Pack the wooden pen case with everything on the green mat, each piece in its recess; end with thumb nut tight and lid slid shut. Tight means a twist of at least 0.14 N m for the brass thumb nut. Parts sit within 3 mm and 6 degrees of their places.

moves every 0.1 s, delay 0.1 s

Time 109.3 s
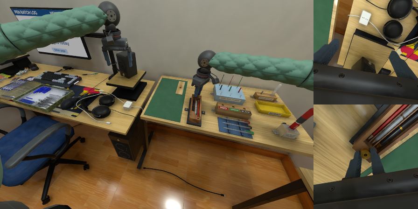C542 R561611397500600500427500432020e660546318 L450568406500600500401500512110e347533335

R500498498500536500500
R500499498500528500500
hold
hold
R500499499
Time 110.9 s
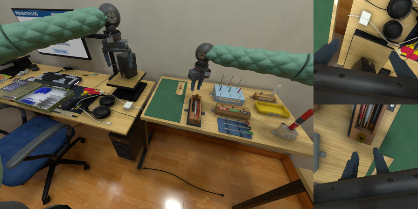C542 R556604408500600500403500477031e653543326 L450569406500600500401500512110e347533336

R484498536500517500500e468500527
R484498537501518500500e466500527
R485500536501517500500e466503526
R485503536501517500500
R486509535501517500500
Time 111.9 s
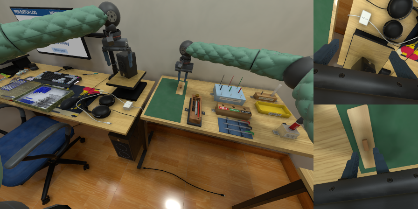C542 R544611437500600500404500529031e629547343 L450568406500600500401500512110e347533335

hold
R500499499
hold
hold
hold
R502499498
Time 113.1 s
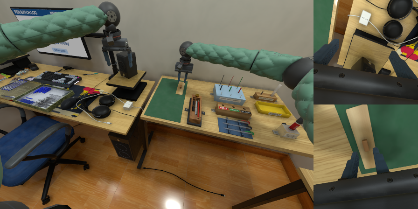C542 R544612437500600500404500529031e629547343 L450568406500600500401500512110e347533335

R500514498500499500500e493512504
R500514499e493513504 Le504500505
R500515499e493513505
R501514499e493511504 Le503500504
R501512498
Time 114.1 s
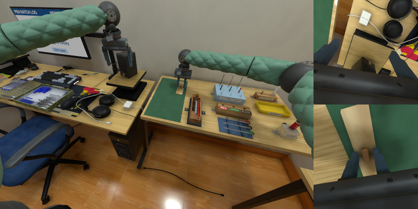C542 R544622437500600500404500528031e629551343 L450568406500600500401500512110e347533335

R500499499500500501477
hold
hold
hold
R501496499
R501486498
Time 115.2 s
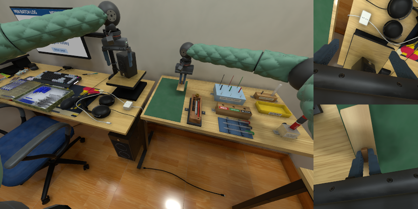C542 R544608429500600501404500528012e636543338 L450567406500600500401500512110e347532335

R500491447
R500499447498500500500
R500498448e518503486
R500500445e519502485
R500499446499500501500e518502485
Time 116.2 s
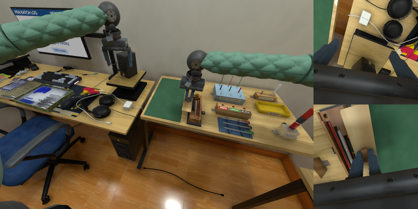C542 R543605373499600498404500527012e658541320 L450568406500600500401500512110e347533336

R500499446e512503488
R499499447499500501500e511502489
R500500447e510502488
R500501447
R500503451498500500500
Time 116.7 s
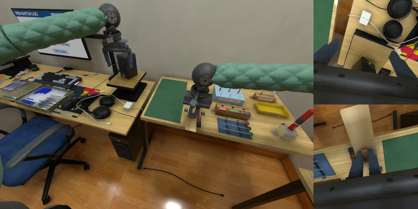C542 R543606345499600498404499527012e665541313 L450568406500600500401500512110e347533336

R499503458
R500509474
R500513488
R500509496
hold
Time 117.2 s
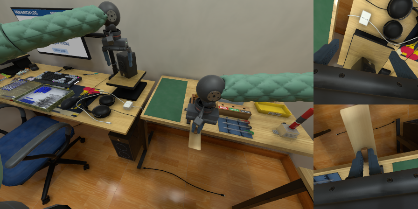C542 R543610330499600496404500527012e666544311 L450568407500600500401500512110e347533336

hold
hold
hold
R502499502
R503499505
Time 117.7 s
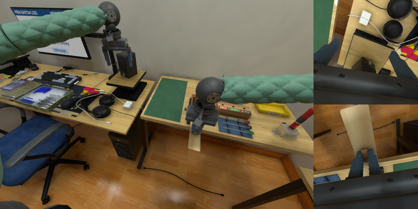C542 R543610330499600496404500527012e667544311 L450568407500600500401500512110e347533336

R504499506
R503500506
R502501505
R502502504
R502503504
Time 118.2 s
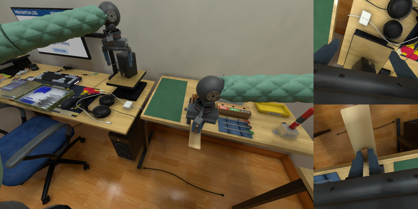C542 R544611333499600495404500528012e667545311 L450567407500600500401500512110e347533337

R502503505
R502502505
R502500505e499498501
R503499507
R504499509
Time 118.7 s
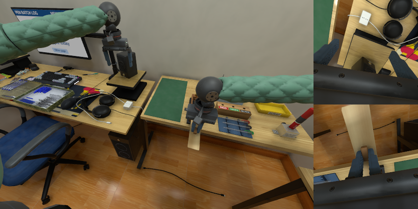C542 R544612334498600495404500528013e667545311 L450568407500600500401500512110e347533337

R504500511
R504500512
hold
R503499505
hold
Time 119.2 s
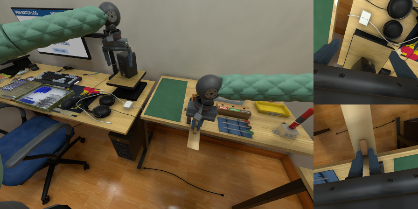C542 R545612337498600495404500528012e667545311 L450568407500600500401500512110e347533337

hold
R502499500
R501499497
R500498496499500500500
R498497495497500501500
R497497496496500502500
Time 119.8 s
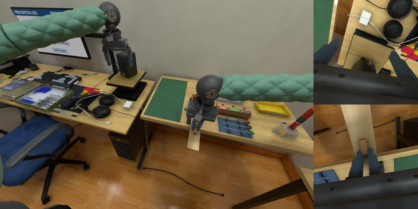C542 R544612336498600494404500528012e667545311 L450568407500600500401500512110e347533336

R498497497495500501500
R499497499
hold
hold
R501499499500500501500
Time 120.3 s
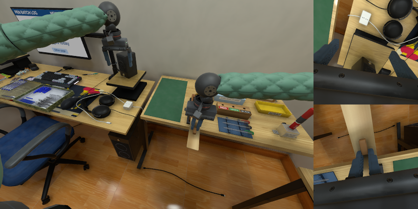C542 R543611335497599489404500527012e666545311 L450568406500600500401500512110e347533336

hold
hold
R501498499501498500500
R501498499501497500500
R501499501
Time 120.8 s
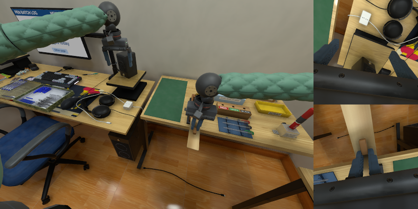C542 R544611335497599489403499526012e667545311 L450568406500600500401500512110e347533336

R502499503500499500500
R502500504
R502500504
R501501503
R501502502
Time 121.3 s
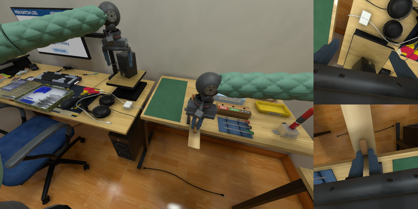C542 R544612338497599489403499524012e667546311 L450568407500600500401500512110e347533336

hold
hold
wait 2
R501499500
R501500501
R501500503
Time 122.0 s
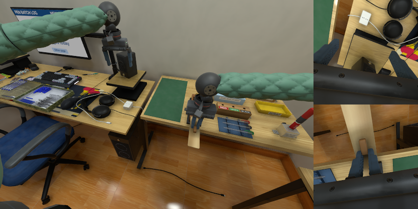C542 R545612339497599490403500524012e667546311 L450568407500600500401500512110e347533336

R502500503
R502499504
R502499503
R501499502
hold
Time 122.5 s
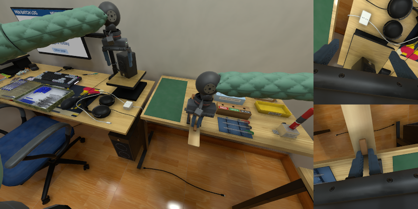C542 R545612341497599489403500524012e667546311 L450568407500600500401500512110e347533336

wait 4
R500500499
hold
hold
R504499512e498499503
R508500527 Le504500504
R511500537e496502504
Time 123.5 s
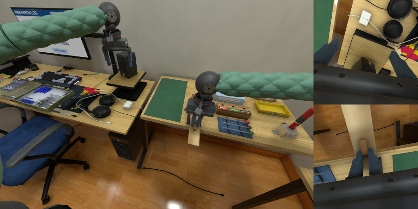C542 R546614345497599489403500524012e667548311 L450569407500600500401500512110e347534336

R513501540e495502506
R514500544 Le504499504
R513500541e493502509
R511500535 Le503508504
R510500532e492501509
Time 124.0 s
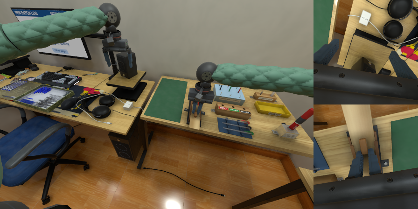C542 R552614367497599489403500524012e665548314 L450569406500600500401500512110e347533336

R508501525
R506500519
R505500512
R503500508
R501500503
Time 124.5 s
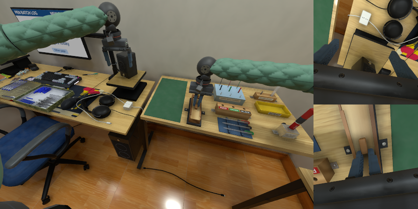C542 R556613378497599489403500524012e663547315 L450568406500600500401500512110e347533336

R501500500
hold
hold
R501500499500500500510
R501500499500500500506
hold
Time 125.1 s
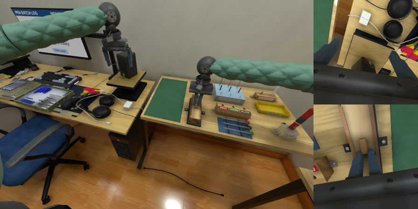C542 R556613379497599489403500524019e663547316 L450568406500600500401500512110e347533336

hold
R500498499
R500494499
R500487499
R500481498
R501483498
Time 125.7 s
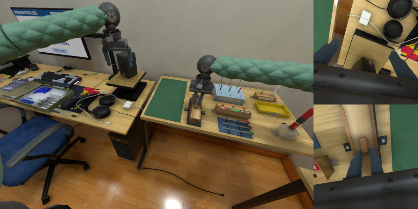C542 R556610379497599489403500524018e663545315 L450568406500600500401500512110e347533336

R501490498
hold
hold
hold
R500485497500500500532
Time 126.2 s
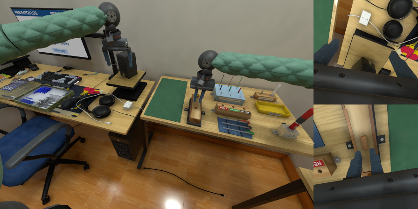C542 R556607378497599489403500524018e663544315 L450568406500600500401500512110e347533336

R499471494e498487501
R497463487
R495464480
R495472479
R496481482
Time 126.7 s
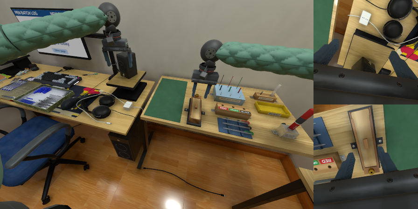C542 R554592373497599489403500524050e664537313 L450568406500600500401500512110e347533336

R498489489
hold
hold
R500499499
hold
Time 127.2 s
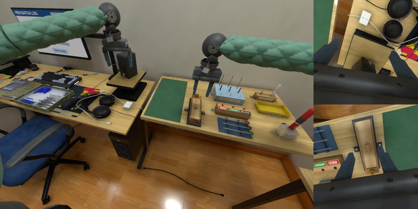C542 R553589369497599489403500524050e664536312 L450568406500600500401500512110e347533336

hold
hold
hold
hold
hold
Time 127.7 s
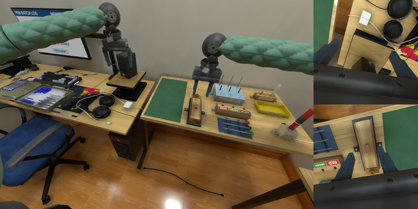C542 R553589369497599489403500524050e664536312 L450568406500600500401500512110e347533336

hold
hold
hold
hold
hold
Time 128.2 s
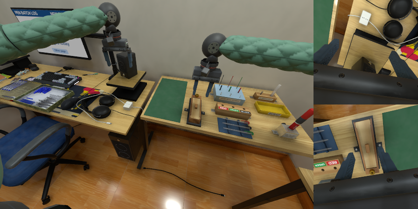C542 R553589369497599489403500524050e664536312 L450568406500600500401500512110e347533336

done
